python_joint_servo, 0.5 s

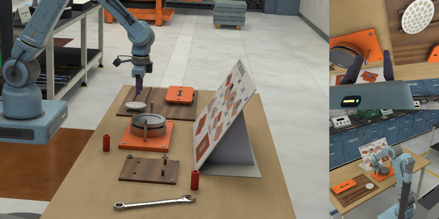R joints 8 23 4 110 -17 54 -16, 516 -33 117, 1 0 -100, 0 100 0, 50. Torso joints 459. Base. Camera 743 -1928 641, -7 95 -30, 100 8 4
arm.servo_j([0.134, 0.399, 0.078, 1.922, -0.296, 0.950, -0.283])
arm.gripper.move(0.050)
torso.move(0.459)
base.move(0.000, 0.000, 0.000)

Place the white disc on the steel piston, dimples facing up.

arm.servo_j([-0.091, 0.386, 0.115, 2.076, -0.276, 0.789, 0.047])
